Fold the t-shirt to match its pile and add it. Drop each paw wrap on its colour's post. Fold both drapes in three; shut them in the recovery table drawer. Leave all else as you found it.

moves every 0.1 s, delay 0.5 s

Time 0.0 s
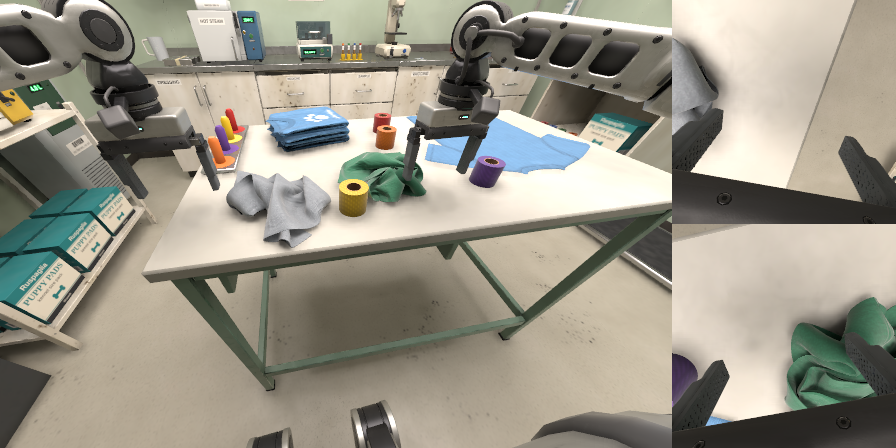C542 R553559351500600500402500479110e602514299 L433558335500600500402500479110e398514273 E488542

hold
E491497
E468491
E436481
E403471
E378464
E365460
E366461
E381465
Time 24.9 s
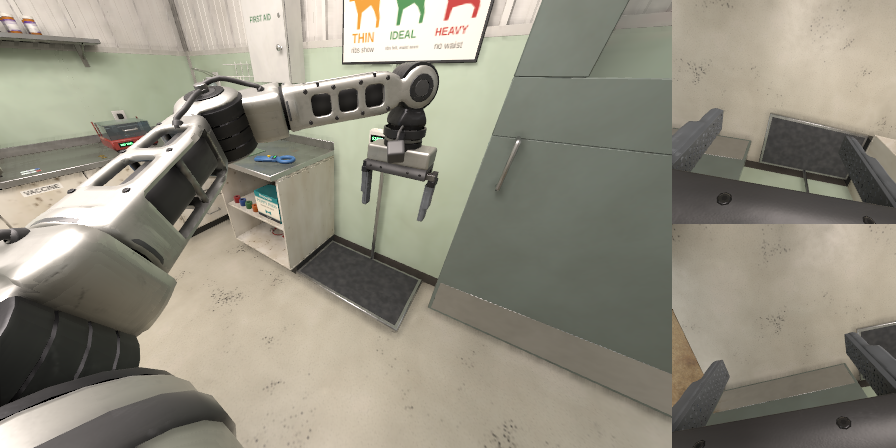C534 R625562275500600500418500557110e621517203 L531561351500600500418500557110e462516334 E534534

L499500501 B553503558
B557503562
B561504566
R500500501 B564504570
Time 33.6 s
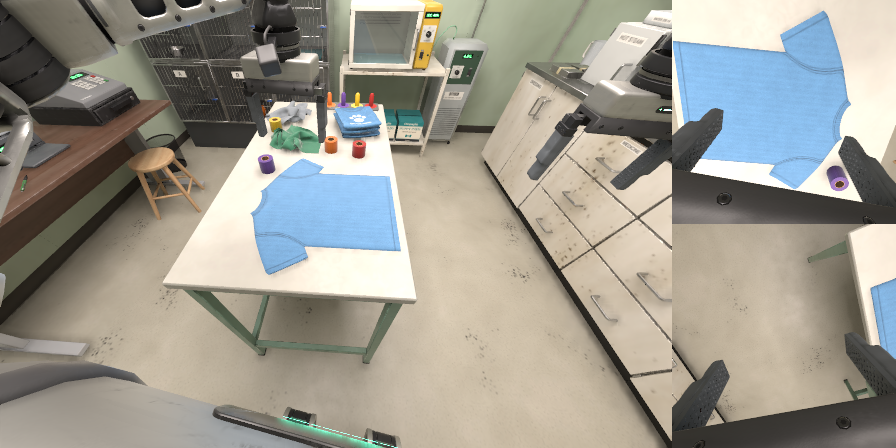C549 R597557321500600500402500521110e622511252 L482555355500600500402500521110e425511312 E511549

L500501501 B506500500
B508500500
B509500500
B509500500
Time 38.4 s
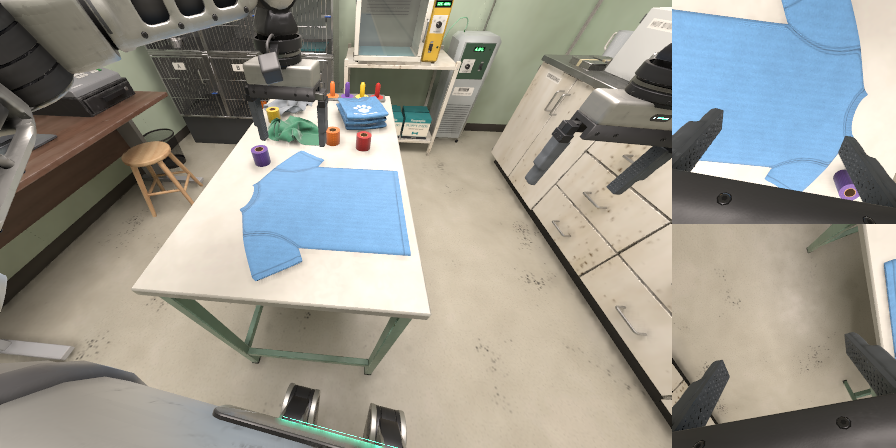C548 R598559321500600500402500521110e622512253 L482557355500600500402500521110e424511313 E511549

hold
hold
L500501500
hold
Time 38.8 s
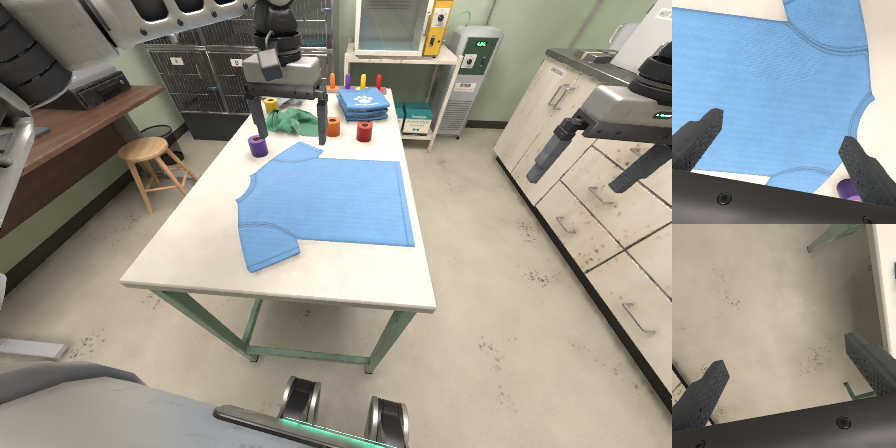C549 R598557321500600500402500521110e622511253 L482556355500600500402500520110e424511313 E511549

R497502500501500500460 L500502498501499500460
R489506501503499500460 L498506493503497500460
R479511502505499499460 L496512486505494501460
R469516503507499499481 L494517480507490501480
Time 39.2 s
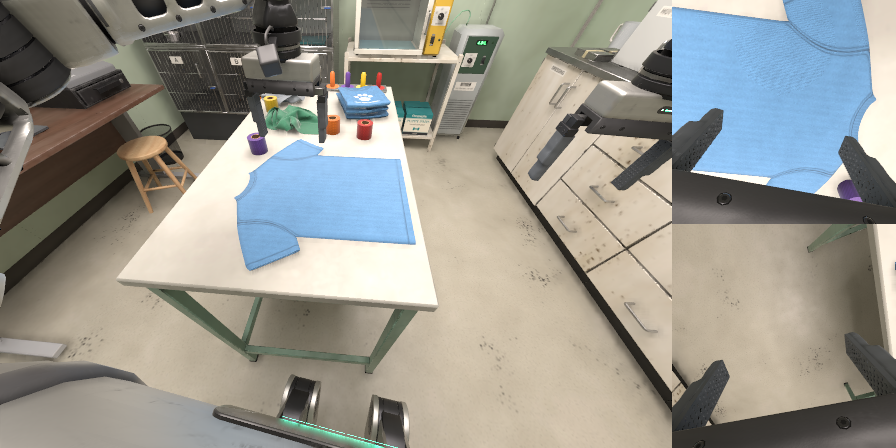C548 R598557321500600500402500521110e622512254 L482555355500600500402500521110e424511313 E511549

R462519503508498499500 L494520476508488501500
R460521503509497499500 L493522474509488501500
R461521503510498499500 L493522474509488501500
R461521503509498499500e492500513 L493521474509488501500
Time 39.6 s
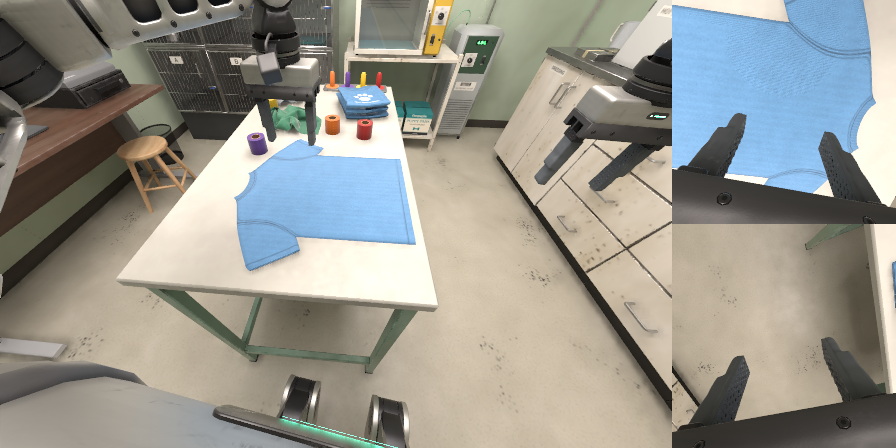C548 R594559321500600503402500520057e622512253 L481557353500600503402499517059e422512312 E511549

R461521503509498499500 L493522474509488501500
R460520504510498499500 L493522474509487501500e495502497
R460521503510498499500 L493521474509487502500
R461521503509497499500 L493521474510488502500
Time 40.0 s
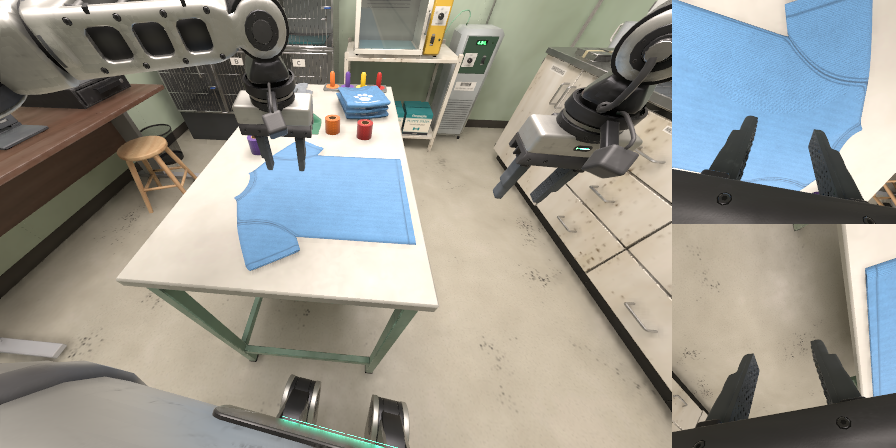C548 R578567322502599516401500517051e621514256 L478566342497599516400497500050e414514309 E511549

R461521503509497499500 L493522474509488501500
R460521504509498499500 L493522474509487501500
R463520503509498499500 L493520476509488501500
R472515502507498500500 L495515481507491501500
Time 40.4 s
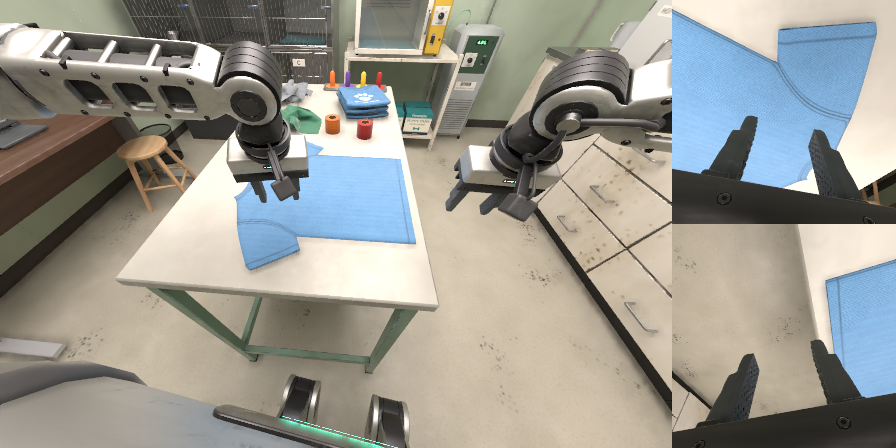C548 R561576324504595530401500514051e617514263 L475575331491595529402496481050e409516306 E511549

R481509501504499500500 L497510488504494501500
R491504501502500500500 L499505494
L499502498500499500500
L500500500
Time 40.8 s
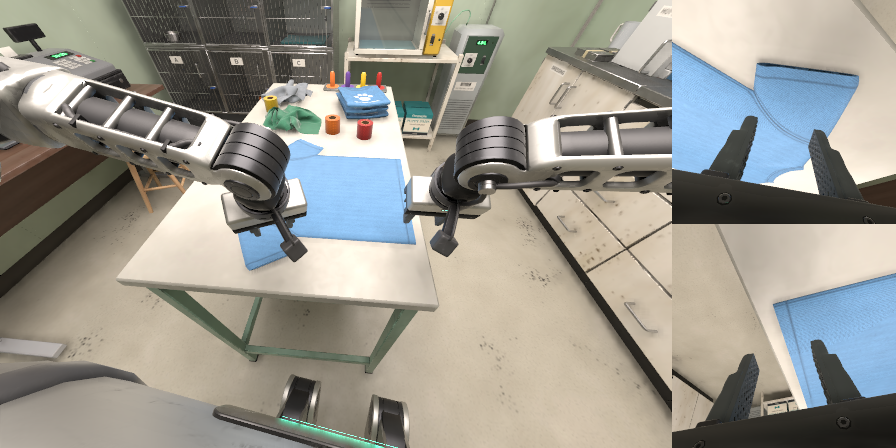C548 R544585326505590542401500511051e608518275 L472585320482590540407498463050e411519308 E511549

hold
R500501500 L500501501
R500504500 L500504500
R500507500 L500507500
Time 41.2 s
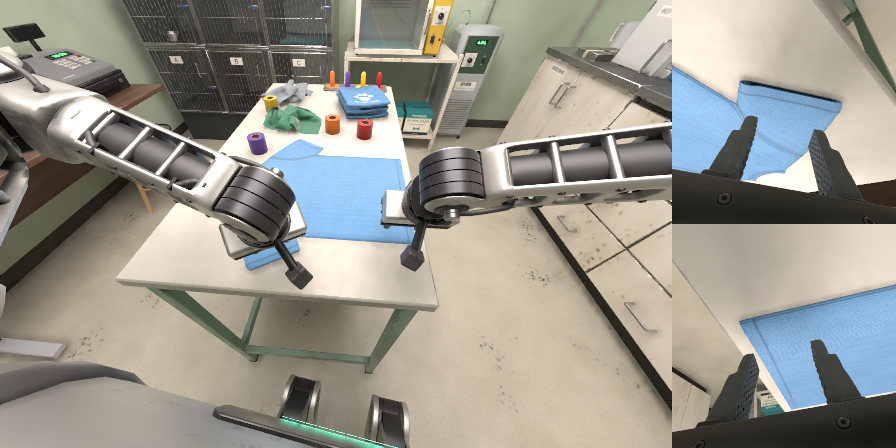C548 R537588326504588548400500509051e601521281 L471588315479588543410500456050e415522311 E511549

R500510500 L500510500
R500513499 L500513500e503504502
R500514499 L500514500
R500512500 L500512500
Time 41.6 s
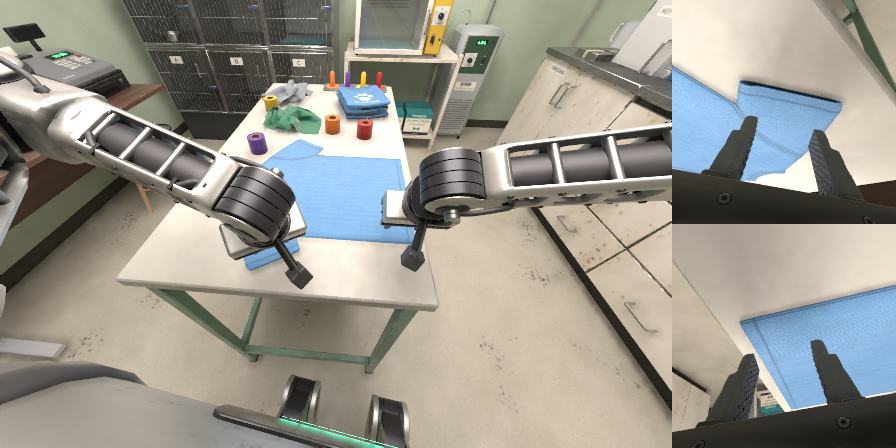C548 R537589326504588548400500509051e601521281 L471589315479588543410500456050e415523311 E511549

R500509500 L500509500
R500506500 L500506500
R500503500
hold
